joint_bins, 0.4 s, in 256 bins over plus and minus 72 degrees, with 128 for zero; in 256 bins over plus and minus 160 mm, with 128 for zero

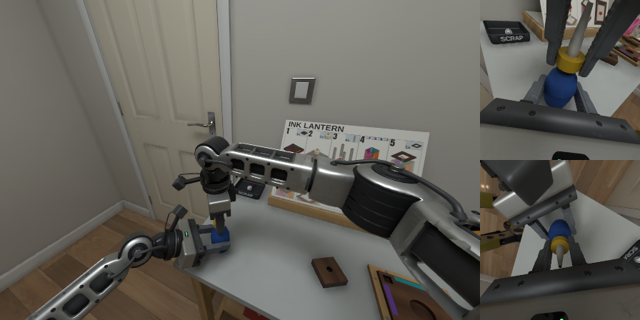R joints 89 -10 -88 67 -92 92 142, 427 123 105, 0 0 -100, 91 42 0, 30. L joints -2 40 -15 120 -108 41 -35, 429 120 45, 55 -74 -38, -80 -60 0, 53. Torso joints 333. Base. Camera 130 15 456, 88 15 -46, 17 -99 0

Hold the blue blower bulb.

128 128 128 128 128 128 130 101 128 128 128 128 128 128 128 99 128 128 128 128
